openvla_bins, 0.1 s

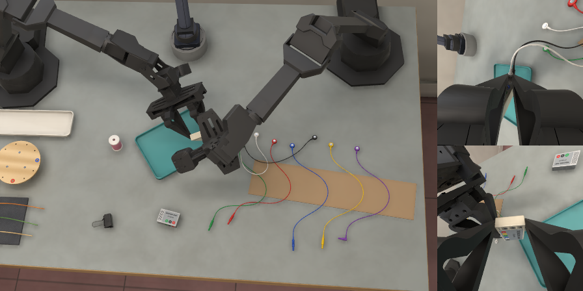R -52 -35 1584, 51 74 43, -83 30 47, 39. L -4 -30 1610, -6 -22 97, 42 88 23, 4. Camera 1541, -9 -43 -90

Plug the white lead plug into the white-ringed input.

129 127 128 128 128 127 135 129 127 128 128 128 128 0
